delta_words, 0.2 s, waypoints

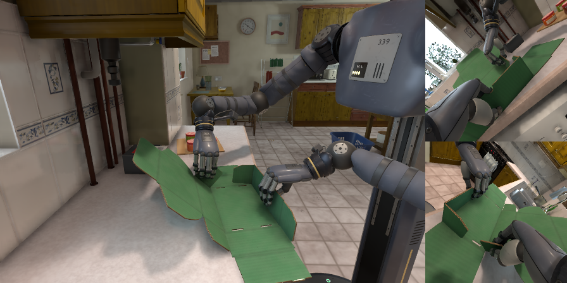R -12 343 684, -6 100 -2, 17 0 -98, 0, tips 15 40 124, 20 52 126, 4 54 125, -12 55 121, -28 53 110. L 150 370 584, -39 92 -1, 91 39 -13, 0, tips 15 -41 123, 20 -55 124, 4 -50 125, -12 -47 120, -27 -51 109. Base. Camera 1305, 0 32 95, 100 1 0

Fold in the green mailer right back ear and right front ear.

R right 13 down 4 away 3 tipnear 3 tipleft 18t504530485i499481491m501492495r500497498l502498499 L left 4 down 10 away 1 tipaway 1 tipright 4t504472486i499515493m501508496r500502500l500499500 B500500500
